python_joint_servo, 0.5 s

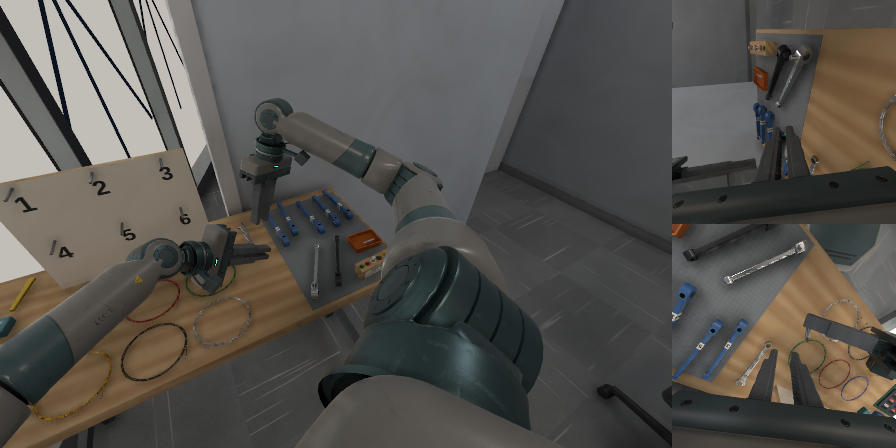R joints 33 69 -14 99 86 -100 22, 543 -530 157, 16 24 -96, 5 97 26, 22. L joints 73 -19 -92 61 -73 35 -129, 493 -468 107, -18 -82 -55, 9 54 -84, 8. Torso joints 691. Camera 94 -81 626, 35 -69 -63, -89 -45 0
right.servo_j([0.579, 1.199, -0.239, 1.722, 1.496, -1.741, 0.378])
right.gripper.move(0.022)
left.servo_j([1.271, -0.327, -1.599, 1.057, -1.274, 0.614, -2.252])
left.gripper.move(0.008)
torso.move(0.691)

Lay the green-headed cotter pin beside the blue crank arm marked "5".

right.servo_j([0.453, 1.172, -0.229, 1.825, 1.535, -1.662, 0.367])
left.servo_j([1.272, -0.328, -1.600, 1.057, -1.274, 0.613, -2.251])
left.gripper.move(0.000)
